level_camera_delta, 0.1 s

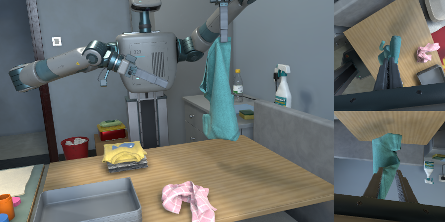R -21 154 1106, 88 46 9, -10 0 100, 34. L 197 11 1101, 0 100 0, -7 0 -100, 3. Base. Camera 478, -1 23 97, 100 5 0

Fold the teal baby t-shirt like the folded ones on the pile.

R504498504500499499500 L496500499500516500499 B500500500
